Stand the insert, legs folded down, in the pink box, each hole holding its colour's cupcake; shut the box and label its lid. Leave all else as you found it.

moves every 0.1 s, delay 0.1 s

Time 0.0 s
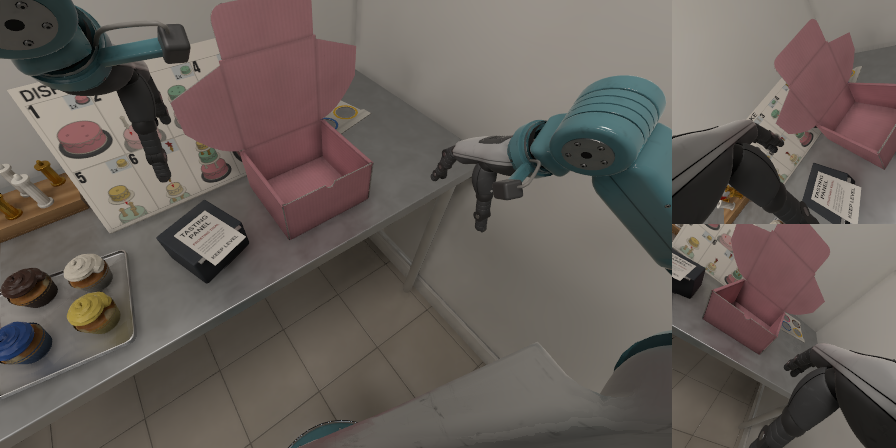C552 R545590332500600500465500594096t515488623i521606624m504606625e608579278 L440559329500600500535500406096t515512623i521394624m504394625e389528265 E479552

hold
Rm500498500
Ri498500500m500481499
Ri496500500m500456485
Ri495500500m501445462
Rm502459456
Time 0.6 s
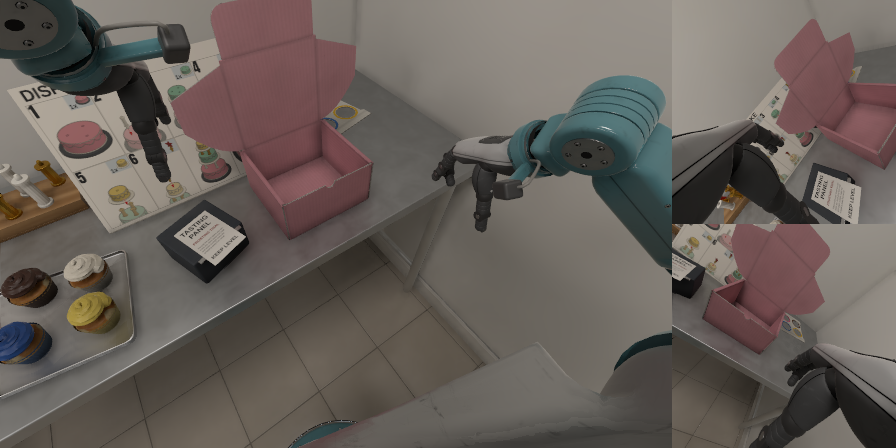C552 R545590332500600500465500594080t515488623i518606624m504561609e608579278 L440559329500600500535500406096t515512623i521394624m504394625e389528265 E479552

Ri498500500m502482469
Rm501496487
Rm500499493
Ri499499500m500500495
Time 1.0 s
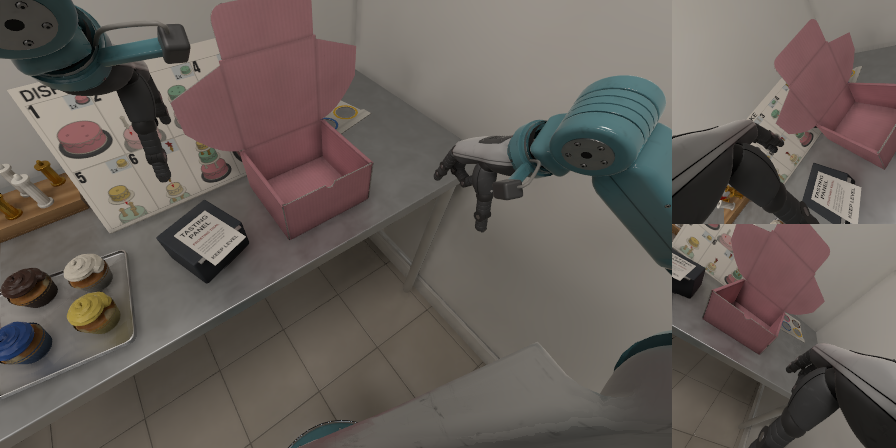C552 R545590332500600500465500594072t515488623i516605624m506544578e608579278 L440559329500600500535500406096t515512623i521394624m504394625e389528265 E479552

R507506513500499500500t500506501i499494501 L495501498501501500500
R518515532501497501500t500511501i500489501 L486501495502502499500
R525523545501497501500t500512501i500486498 L480504493502503498500
R527527548501497501500t500511499i500487493 L480507492501503498500
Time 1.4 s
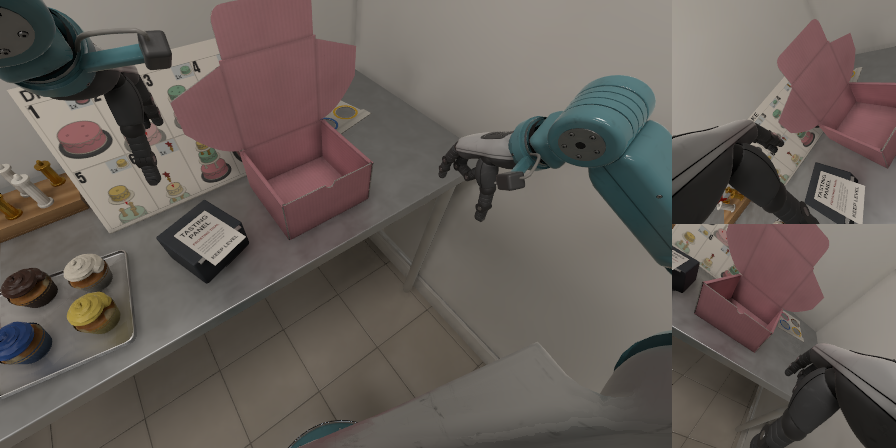C552 R551595344499600500462499593055t515498624i515593625m506544574e608579276 L435560327501600502533502405096t515512623i521394624m504394625e384530261 E479552

R527529549t500511493i500487485 L482510491501502499500
R527530549501498500500t500512485i501488485 L484509492501502499500
R527529549501497501500t500511484i500497492 L485509492501503498500
R527528550502496501500t500504491i501497496 L485508491502503498500
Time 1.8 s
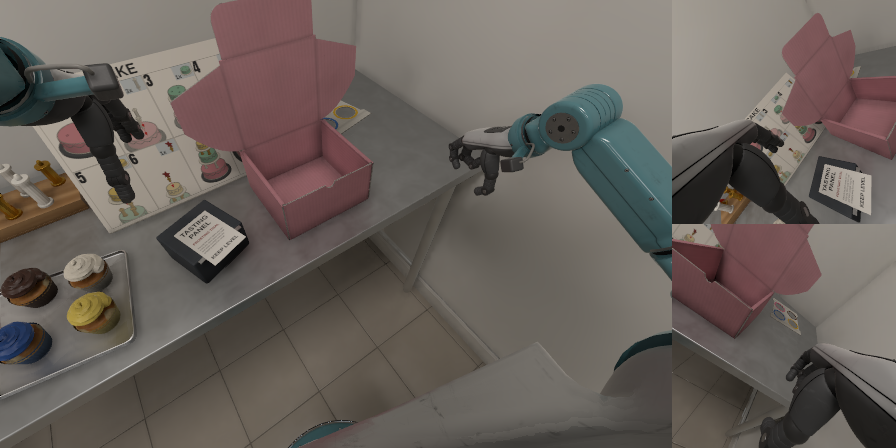C552 R563608364498600500459499591032t516513612i516578609m506544574e606579280 L428564324504600504529503404096t515512623i521394624m504394625e378534253 E479552

R520521537502497501500t500502497i500501500 L489506493501502498500
R510510517t500505500i501495499m500500499 L495502497500501499500
Rt500502498i500499500m500499500
Rt500505499i500496499m500500499
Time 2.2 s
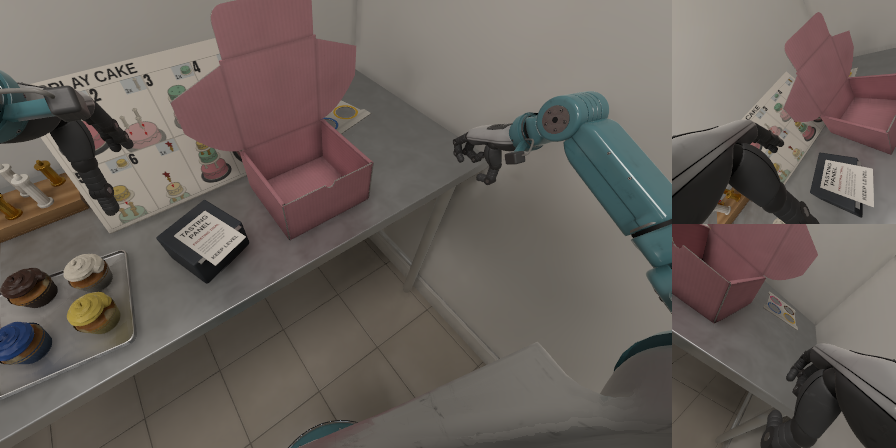C552 R568613374497600502456497590027t516517608i516575608m506544574e603579285 L425565322505600505527503404096t515512623i521394624m504394625e375535249 E479552

Rt501500498i500501499m500500501
Rt500499499 B501499501
Ri500502500 B506495507
R500500501 B516488518
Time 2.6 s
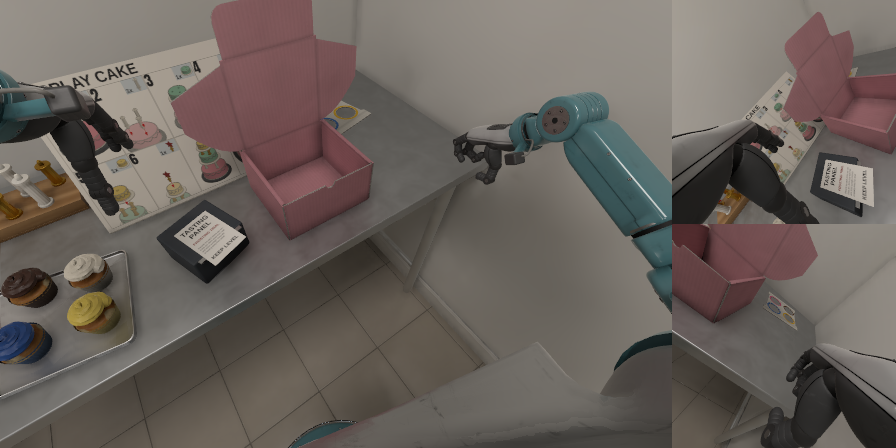C552 R568613374497600502456497590027t516517607i516576607m506544575e603579285 L425565322505600505527503404096t515512623i521394624m504394625e375536250 E479552

B526481529
B536474539
B543469547
B548466552
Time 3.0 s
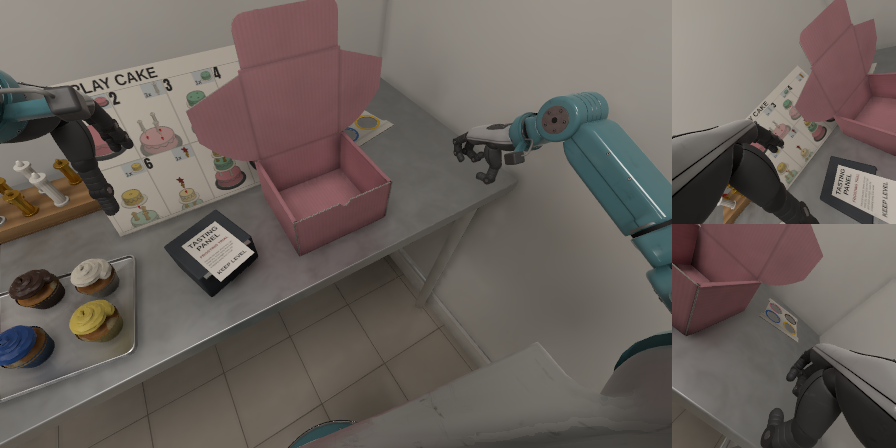C552 R568613374497600502456497590028t516517607i516576607m506544575e603579285 L425565322505600505527503404096t515512623i521394624m504394625e375535250 E479552

B550464554
B550464554
B547467552
B542470546
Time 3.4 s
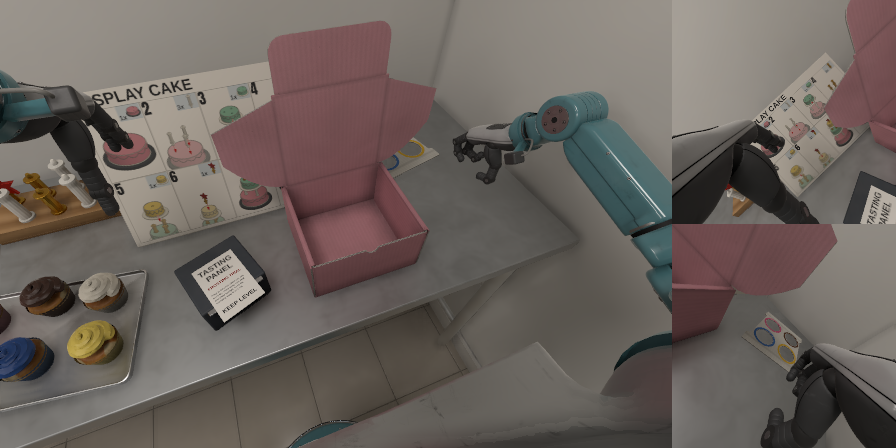C552 R568613374497600502456497590028t516517607i516576607m506544575e603579285 L425565322505600505527503404096t515512623i521394624m504394625e375535249 E479552

B534475538
B525481529
B515489518
B506496507
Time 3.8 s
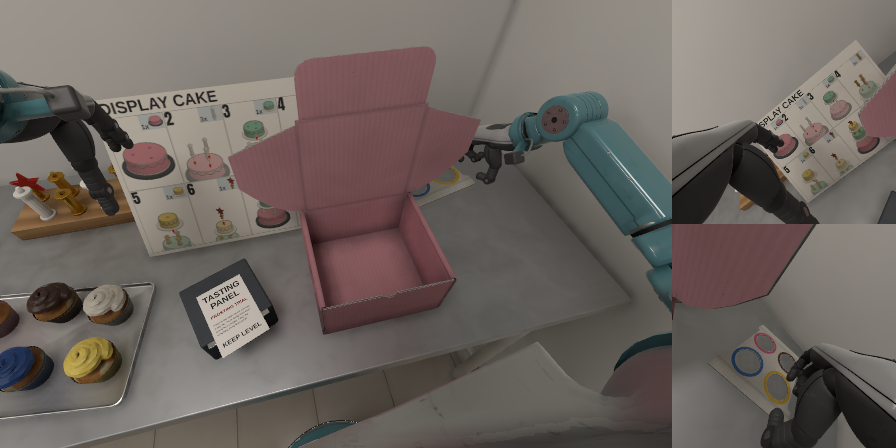C552 R568614373497600502456497590028t516517607i516576607m506544575e603579284 L425565322505600504527503404096t515512623i521394624m504394625e375535249 E479552

hold
hold
L501500500
hold
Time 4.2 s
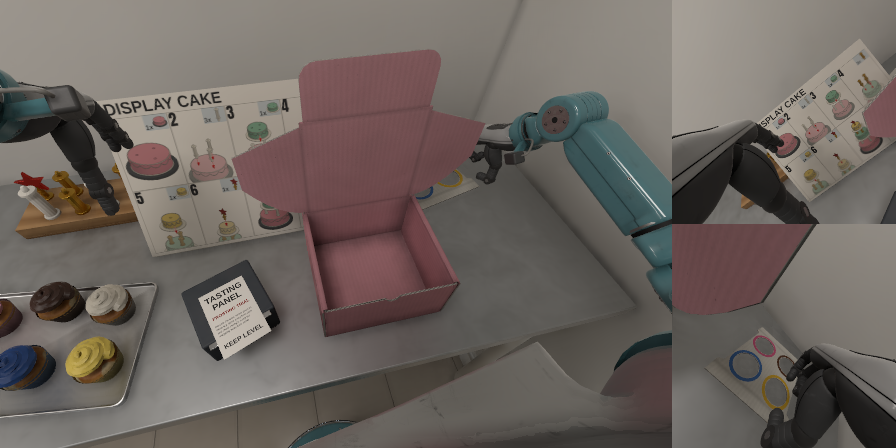C552 R568613374497600502456497590028t516517607i516576607m506544575e603579285 L425565322505600505527503404096t515512623i521394624m504394625e375535250 E479552

hold
hold
R502513520
R504526542
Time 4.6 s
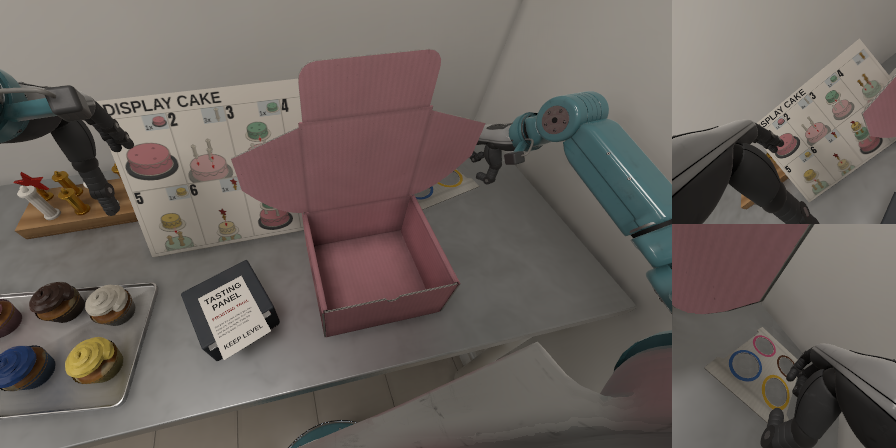C552 R569615377497600502456497590028t516517607i516576607m506544575e601580287 L426565322505600505527503404096t515512623i521394624m504394625e375535250 E479552

R500531552500499499500
R493530551
R480528545501500499500
R471524536
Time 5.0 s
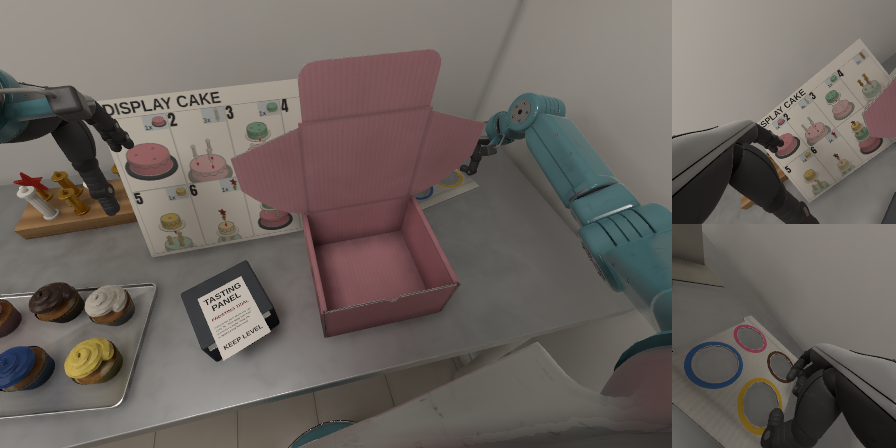C552 R566628397497600501456498590028t516517607i516576607m506544575e583578305 L426565322505600505527503404096t515512623i521394624m504394625e375535250 E479552

R478515521501500498500
R491505508
hold
hold
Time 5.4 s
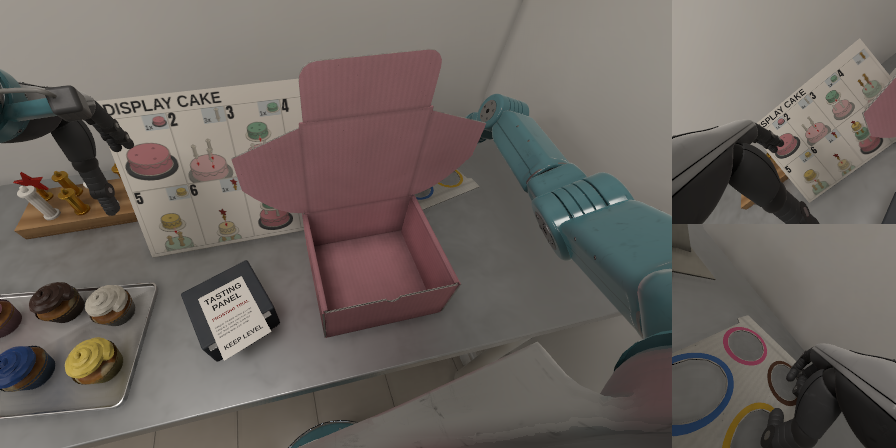C552 R560631402499600502456498590028t516517607i516576607m506544575e575576310 L426565322505600505527503404096t515512623i521394624m504394625e375535250 E479552

hold
R501502501
R502503500
R503504500500501500500
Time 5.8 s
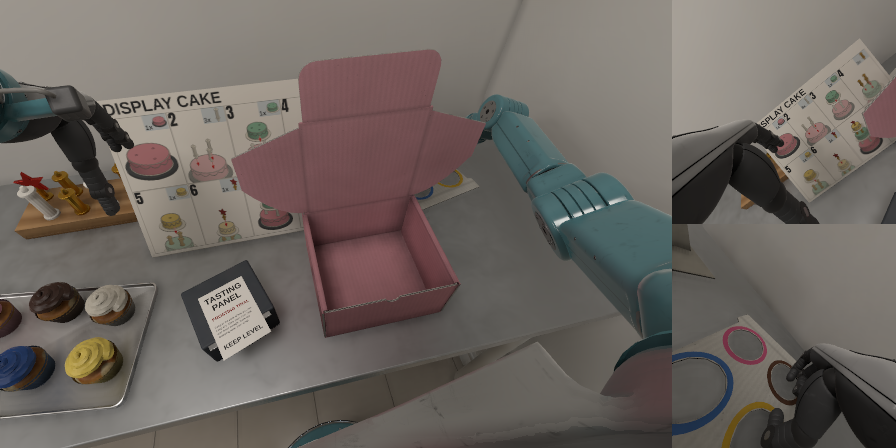C552 R561632403499600502456498590028t516517607i516576607m506544575e575576310 L426565322505600505527503404096t515512623i521394624m504394625e375535250 E479552

R503505499
R503505499
R502506500
R501506500
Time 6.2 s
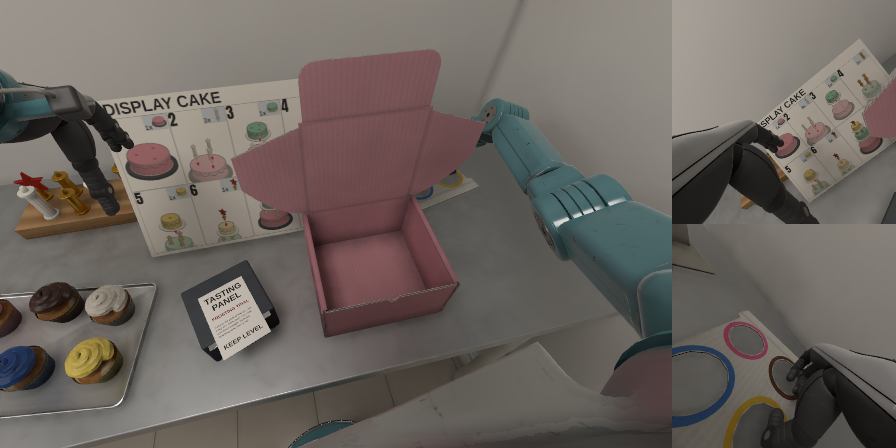C552 R562634402499600502456498590028t516517607i516576607m506544575e575576310 L426565322505600505527503404096t515512623i521394624m504394625e375535249 E479552

R499506500
R500506500
R500505501
R500505501
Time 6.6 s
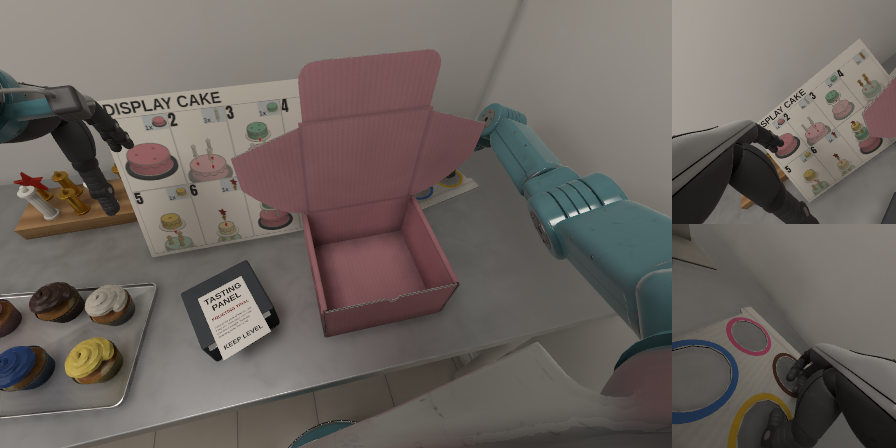C552 R562636403499600502456498590028t516517607i516576607m506544575e574576311 L426565322505600505527503404096t515512623i521394624m504394625e375535250 E479552

R500500500
R500500499
hold
hold
